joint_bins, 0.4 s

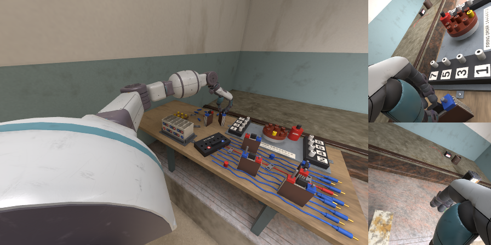R joints 114 39 -44 99 57 -106 42, 805 -215 359, 0 0 -100, 100 -1 0, 119, tips 21 -14 152, 30 130 154, 6 130 155. L joints 89 82 -50 76 97 -56 -35, 732 752 114, 11 14 -98, -94 34 -5, 13, tips 22 -42 153, 33 -74 155, 9 -75 154. Torso joints 344. Base. Head 70 31. Camera 193 85 497, 29 80 -52, 94 -34 0

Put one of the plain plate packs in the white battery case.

128 128 128 128 128 128 128 255 128 128 128 128 128 128 128 128 128 128 128 128 128 128 128 128 14 128 130 128 128 131 128 128 132 128 128 128 128 128 128 128
